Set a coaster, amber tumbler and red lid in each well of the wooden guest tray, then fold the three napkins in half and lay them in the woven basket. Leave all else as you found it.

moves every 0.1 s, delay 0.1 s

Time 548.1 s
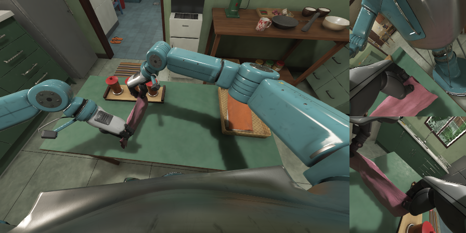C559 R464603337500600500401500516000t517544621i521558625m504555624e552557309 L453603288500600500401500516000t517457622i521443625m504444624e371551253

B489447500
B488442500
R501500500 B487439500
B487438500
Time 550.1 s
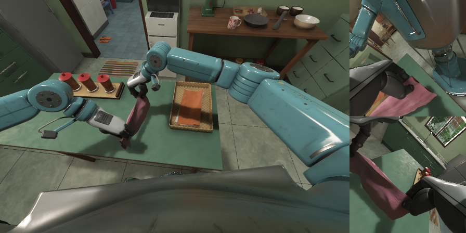C560 R461604337500600500401500516000t517544621i521558625m504555624e551558309 L450604289500600500401500516000t517457622i521443625m504444624e370552253

hold
hold
hold
hold
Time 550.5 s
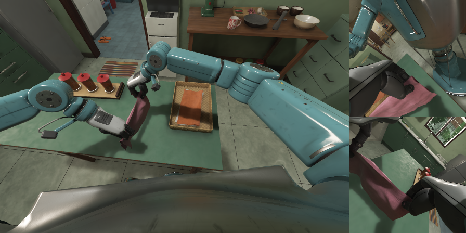C560 R461604337500600500401500516000t517544621i521558625m504555624e551558309 L450604289500600500401500516000t517457622i521443625m504444624e370552253

hold
hold
hold
hold
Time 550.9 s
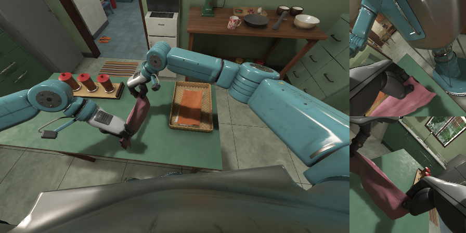C560 R461604337500600500401500516000t517544621i521558625m504555624e551558309 L450604289500600500401500516000t517457622i521443625m504444624e370552253

hold
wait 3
R501500501 L501500501
R502500503501499500500 L503500503500499500500
R504500506502499500500 L506500506
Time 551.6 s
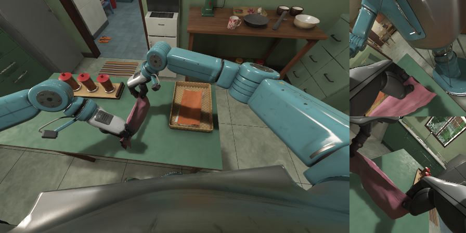C560 R461604337500600500401500516000t517544621i521558625m504555624e551558309 L451604289500600500401500516000t517457622i521443625m504444624e370552254

R506500509 L508500509
R509501513501499500500 L510501512500499500500
R511501515502499500500 L513501515
R514501518 L516500518500499501500
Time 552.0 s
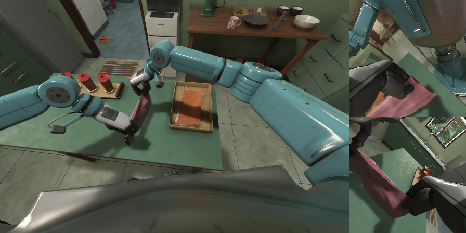C560 R464604342500600502401500514000t517544621i521558625m504555624e553558309 L454604293500600500401500514000t517457622i521443625m504444624e373554258

R516501521502499502500 L518500520500499502500
R517501522502499503500 L518501521501499503500
R517501522502499502500 L518501521501499503500
R517501522502499502500 L519500522501499503500
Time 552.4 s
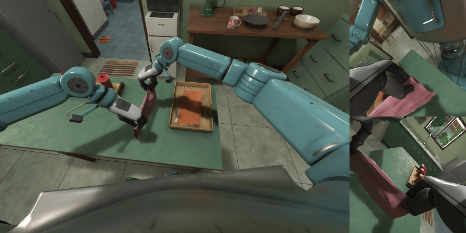C560 R471605350497600505401497513000t517544621i521558625m504555624e556558309 L462604302497600500401497513000t517457622i521443625m504444624e379556268

R517501521501499503500 L519501521
R517501521501499503500 L519501521501499502500
R517501522502499502500 L518500521501499503500
R517501522502499502500 L518500521501499503500
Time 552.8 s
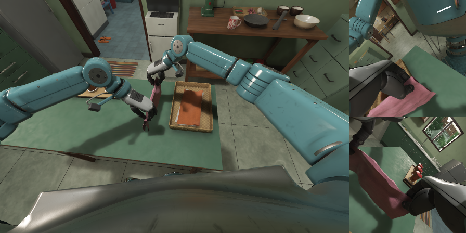C560 R478605360493600507401493511000t517544621i521558625m504555624e558559309 L470604311493600501401493512000t517457622i521443625m504444624e388558278

R517501521502499502500 L518501521501499503500
R518501520502499503500 L520502520500499503500
R520502519502500503500 L521503519500500503500e525496518
R522504516502500502500 L523503516501500502500
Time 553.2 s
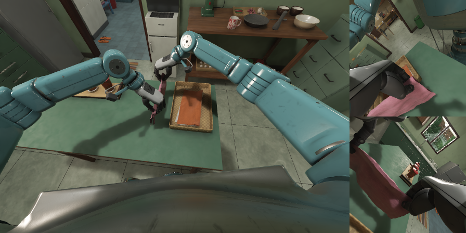C560 R485605368489599509401488510000t517544621i521558625m504555624e558559309 L478605320488599501401488511000t517457622i521443625m504444624e399558286

R524505513502500502500 L524504513501500502500
R525507508502500502500 L525507508501500503500
R526508505501500503500 L526508504501500503500
R526509502501499503500 L527509502501500503500
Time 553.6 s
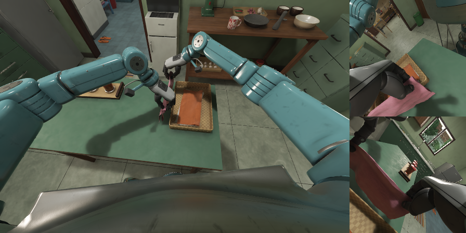C560 R494607373487598512402486510000t517544621i521558625m504555624e563561308 L487607324485599502402485511000t517457622i521443625m504444624e410557292

R527510500500499503500e520506495 L526510500
R526511499500500502500 L526511499501500502500
R526512499500500502500 L526511498501500503500
R525512498500500503500 L525511498500500503500
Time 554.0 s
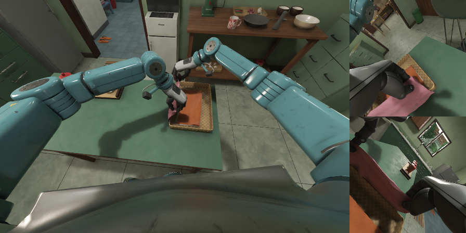C560 R506612373482598513402481509000t517544621i521558625m504555624e571564306 L499612325481598503403480511000t517457622i521443625m504444624e421558296

R525512498500500503500 L524512498500500502500
R522511499 L522511498
R519510499 L519509498
R515508499 L515508499
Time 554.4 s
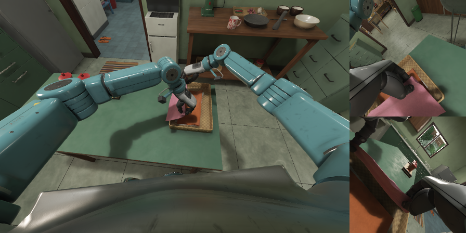C560 R516617373479597513403478509000t517544621i521558625m504555624e577567303 L509616324478597503403478511000t517457622i521443625m504444624e432560297

R512506499 L512506499
R508504499 L508504499
R505502500 L505502499
hold
